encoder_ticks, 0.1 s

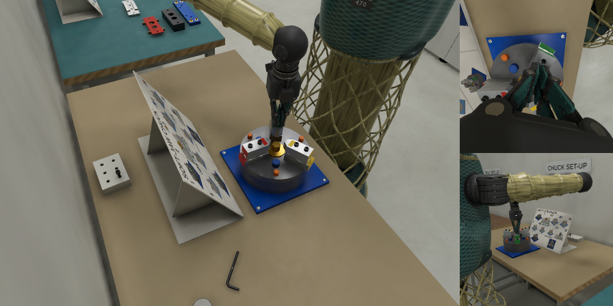R joints 91 39 76 127 82 78 -132, 540 -48 167, 1 1 -100, -66 75 0, 4. Torso joints 801. Base. Camera 1197 246 832, -53 -37 -76, -58 81 1
3083,2488,2909,3498,2980,2939,548,4,801,0,0,2048

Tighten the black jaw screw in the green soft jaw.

3084,2488,2913,3499,2980,2943,805,0,798,0,0,2048
